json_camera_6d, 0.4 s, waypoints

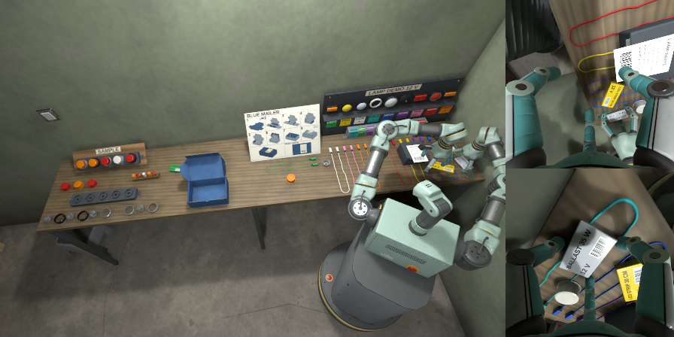R 1151 -31 1528, 10 54 83, -96 28 -7, 86, tips 0 -50 147, 44 25 147, -45 26 147. L 896 -28 1398, 10 54 83, -33 -77 54, 96, tips 0 56 147, 48 -28 146, -48 -28 147. Base. Camera 2238, -10 -54 -83
{"right": {"position": [1.151, -0.031, 1.528], "rotation": [0.267, 0.792, -0.548, -0.959, 0.276, -0.067], "gripper": 0.086, "thumb": [0.000, -0.050, 0.147], "index": [0.044, 0.025, 0.147], "middle": [-0.045, 0.026, 0.147]}, "left": {"position": [0.896, -0.028, 1.398], "rotation": [-0.939, 0.326, -0.105, -0.329, -0.772, 0.543], "gripper": 0.096, "thumb": [0.000, 0.056, 0.147], "index": [0.048, -0.028, 0.146], "middle": [-0.048, -0.028, 0.147]}, "base": [0.000, 0.000, 0.000]}

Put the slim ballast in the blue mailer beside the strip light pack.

{"right": {"position": [1.155, -0.032, 1.527], "rotation": [0.267, 0.792, -0.548, -0.959, 0.277, -0.066], "gripper": 0.077, "thumb": [0.000, -0.046, 0.147], "index": [0.041, 0.023, 0.147], "middle": [-0.042, 0.025, 0.147]}, "left": {"position": [0.895, -0.028, 1.398], "rotation": [-0.939, 0.326, -0.106, -0.329, -0.773, 0.543], "gripper": 0.096, "thumb": [0.000, 0.056, 0.147], "index": [0.049, -0.028, 0.146], "middle": [-0.049, -0.028, 0.147]}, "base": [0.000, 0.000, 0.000]}
